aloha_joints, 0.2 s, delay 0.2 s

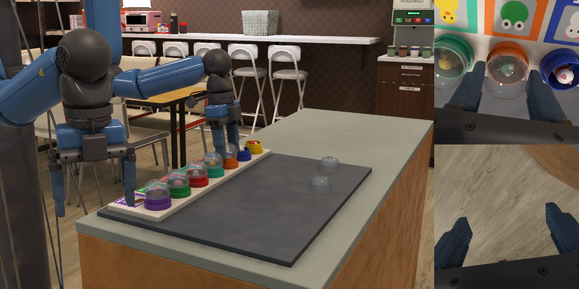R joints 5 16 99 0 -115 29, 515 -251 940, 0 0 -100, 56 83 0, 94. L joints 16 -8 114 2 -99 -15, 405 298 871, 14 0 -99, 0 100 0, 53. Torso joints 737. Base. Camera 1062 -728 1226, -54 80 -27, 83 56 -1
[0.271, -0.133, 1.993, 0.036, -1.719, -0.258, 0.56, 0.082, 0.275, 1.734, 0.001, -2.013, 0.512, 1.00, 0.737, 0.000, 0.000, 0.000]

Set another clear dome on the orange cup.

[0.271, -0.136, 1.974, 0.036, -1.696, -0.259, 0.72, 0.081, 0.276, 1.733, 0.001, -2.013, 0.512, 1.00, 0.737, 0.000, 0.000, 0.000]
